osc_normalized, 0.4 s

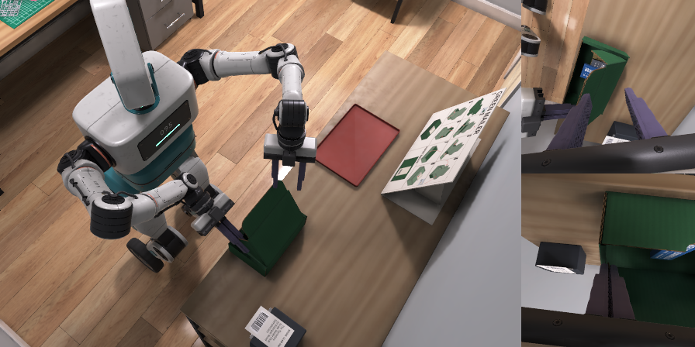R 512 -85 97, 87 0 -50, 2 100 4, 2. L 525 81 275, 13 -14 -98, 85 52 4, 54. Base. Camera 795 -418 1348, -28 39 -88, 79 62 2

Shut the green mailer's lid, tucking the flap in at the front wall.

[0.000, 0.000, 0.000, 0.000, 0.000, 0.000, 1.00, 0.120, -0.265, -0.138, 0.015, 0.068, -0.640, 0.16, 0.000, 0.000, 0.000]
